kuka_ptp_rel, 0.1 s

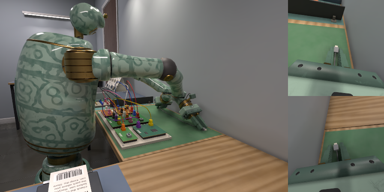R joints 103 5 -132 59 -142 112 101, 631 -249 817, 15 -78 -61, -98 -19 0, 25. L joints 100 -9 -134 44 -137 114 96, 633 171 815, 16 78 -61, 98 -20 0, 15. Torso joints 235. Base. Camera 48 -824 1121, 41 89 -20, 91 -42 1

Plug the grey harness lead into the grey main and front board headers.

R: PTP_REL {A1 -0.15, A2 0.18, A3 0.15, A4 0.16, A5 -0.10, A6 -0.35, A7 0.32}
L: GRIP(0.0)
